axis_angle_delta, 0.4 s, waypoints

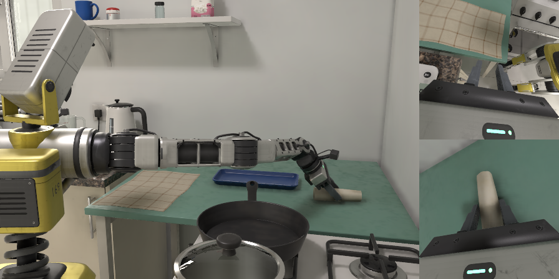R 334 -852 30, 10 -67 -74, -96 14 -26, 44. L 407 28 141, -20 -69 -70, -96 28 0, 32. Base. Camera -898 -419 484, 98 -1 -21, -1 -100 -1

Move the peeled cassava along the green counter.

right position: 0.6 1.9 3.5; rotation: 0.00 0.05 1.00 3.0; gripper: 3.0
left position: 0.0 0.0 0.0; rotation: 0.52 -0.86 0.00 0.2
base: 0.0 0.0 0.0
